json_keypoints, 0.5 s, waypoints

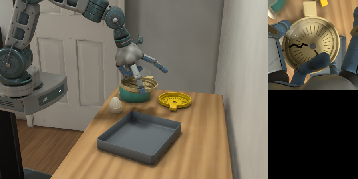R 560 62 155, 28 18 -94, 54 -84 0, 138, tips 0 -77 158, 113 0 147, 0 79 162, 24 0 99. Camera 981 -1012 583, -35 86 -37, 92 38 1
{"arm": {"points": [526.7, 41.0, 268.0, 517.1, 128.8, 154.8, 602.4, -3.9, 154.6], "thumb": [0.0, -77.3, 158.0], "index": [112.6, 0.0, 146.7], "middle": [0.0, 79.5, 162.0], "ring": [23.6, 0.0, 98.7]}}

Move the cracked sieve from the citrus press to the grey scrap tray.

{"arm": {"points": [589.0, -100.9, 194.2, 608.3, -20.7, 81.5, 650.3, -157.2, 82.1], "thumb": [0.0, -61.0, 160.0], "index": [112.7, 0.0, 147.2], "middle": [0.0, 56.2, 165.0], "ring": [23.7, 0.0, 98.4]}}
